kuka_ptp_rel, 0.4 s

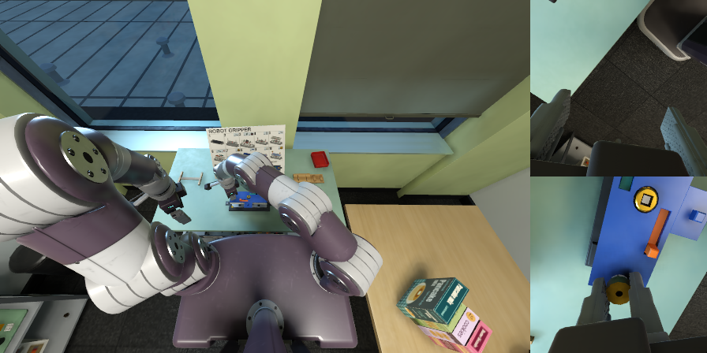R joints -46 64 22 55 0 38 109, 409 170 105, 0 0 -100, -90 -44 0, 23. L joints 28 -8 17 140 0 31 -88, 243 287 348, 0 0 -100, -87 -49 0, 94. Torso joints 833. Base. Head 0 58. Camera 11 2 915, 53 0 -85, 0 -100 0

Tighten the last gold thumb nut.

R: PTP_REL {A1 -0.01, A2 0.03, A3 -0.02, A4 -0.03, A5 -0.01, A6 0.05, A7 -0.02}
R: GRIP(37.2)
